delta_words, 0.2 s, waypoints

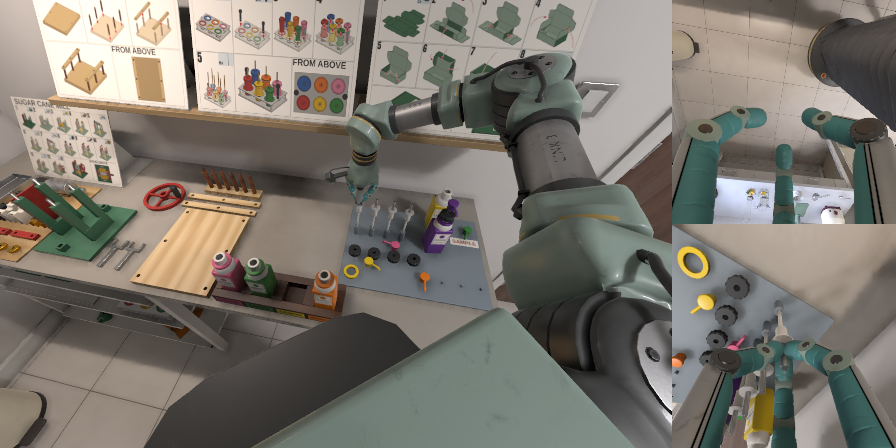R 72 517 529, 2 100 8, 19 -8 98, 3, tips 0 -9 146, 7 4 146, -9 5 146. L -488 107 -38, 0 100 0, 88 0 47, 40, tips 0 28 146, 24 -14 146, -24 -14 146. Head -25 50. Camera 691, 0 77 64, 100 0 0

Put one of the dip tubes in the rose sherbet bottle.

R left 10 up 58 near 7 tipaway 1 close 1t500514492i482490487m518489488 L near 1 ccw 1 open 1t500500501i500500500m500500500
